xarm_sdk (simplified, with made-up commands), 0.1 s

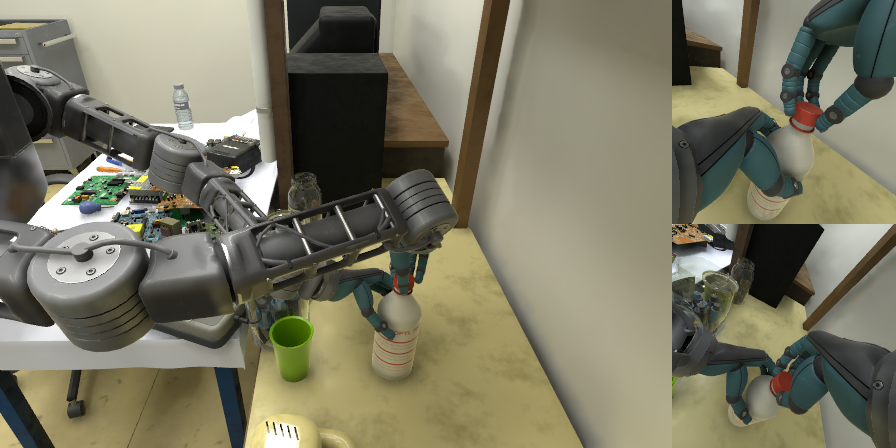R 713 -171 212, -1 0 -100, 37 93 0, 20, tips 9 28 123, 28 59 125, 4 68 126, -12 58 122. L 714 -171 125, 60 -48 -64, -63 -78 0, 65, tips 16 -8 124, 21 -87 126, 4 -88 125, -12 -85 122. Camera 532 -710 670, 11 84 -53, 99 -13 0
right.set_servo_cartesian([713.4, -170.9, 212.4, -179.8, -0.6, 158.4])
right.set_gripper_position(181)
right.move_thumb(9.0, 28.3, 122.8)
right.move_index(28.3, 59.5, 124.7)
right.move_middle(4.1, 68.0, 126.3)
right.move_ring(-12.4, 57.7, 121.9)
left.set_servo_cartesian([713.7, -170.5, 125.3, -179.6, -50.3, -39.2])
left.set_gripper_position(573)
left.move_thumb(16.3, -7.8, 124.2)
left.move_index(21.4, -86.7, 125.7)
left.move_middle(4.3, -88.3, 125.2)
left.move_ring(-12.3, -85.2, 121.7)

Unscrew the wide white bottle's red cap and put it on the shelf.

right.set_servo_cartesian([713.4, -170.9, 214.4, -179.8, -0.6, 167.9])
right.set_gripper_position(46)
right.move_thumb(21.0, 64.3, 106.8)
right.move_index(20.2, 39.2, 115.3)
right.move_middle(5.1, 46.8, 117.0)
right.move_ring(-12.4, 57.6, 121.9)
left.set_servo_cartesian([712.4, -169.9, 124.0, -179.9, -50.4, -39.0])
left.set_gripper_position(442)
left.move_thumb(18.1, -53.8, 112.1)
left.move_index(20.1, -60.6, 122.3)
left.move_middle(4.8, -73.1, 123.2)
left.move_ring(-11.7, -78.6, 121.6)
